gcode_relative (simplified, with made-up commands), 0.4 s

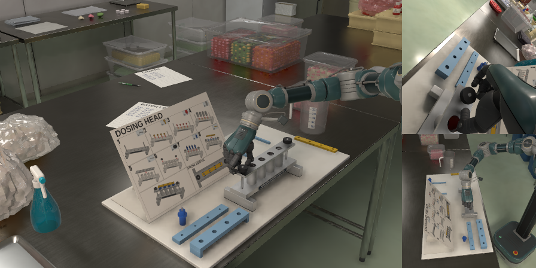R 510 -215 129, 0 0 -100, 46 89 0, 28, tips 16 17 107, 16 77 107, 6 43 74, -10 40 66, -22 39 59. Base. Camera 343 966 861, 22 -87 -45, -97 -24 -1

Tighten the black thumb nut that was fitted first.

G91 G1 X-0.9 Y1.2 Z-0.9 A0.0 B0.0 C0.0 S21.0
M100 (thumb) 1.5 5.8 -0.9
M100 (index) 0.5 -5.1 0.1
